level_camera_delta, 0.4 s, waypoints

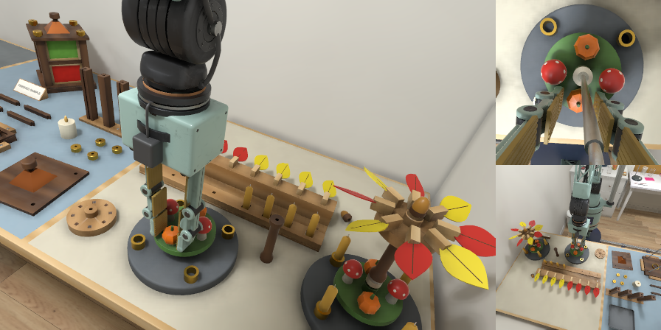R -68 424 384, 0 100 0, 87 0 -48, 45. Camera 512, 9 58 81, 99 -15 0

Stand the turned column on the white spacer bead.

R502459498499498500500
